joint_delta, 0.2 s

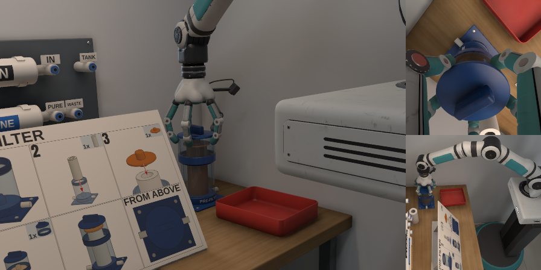R joints 12 58 64 0 58 -98, 731 -141 167, 0 0 -100, 8 100 0, 86, tips 0 -52 146, 48 -16 146, 30 40 146, -29 41 146, -49 -16 146. Torso joints 840. Camera -153 575 403, 75 -63 -20, -65 -76 -4

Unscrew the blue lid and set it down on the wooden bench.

R500501497499503245485t500524493i464511486m477470486r523469486l537512486
